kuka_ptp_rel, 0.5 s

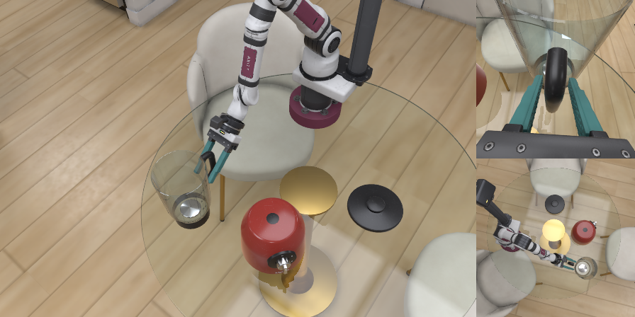R joints 12 32 134 157 42 -7, 461 -68 108, 77 -4 -64, -6 -100 -1, 40. Camera 864 451 1030, -43 -41 -80, -62 78 -7

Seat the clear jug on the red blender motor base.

PTP_REL {A1 0.08, A2 0.28, A3 0.23, A4 -0.35, A5 1.13, A6 -0.29}
GRIP(0.0)
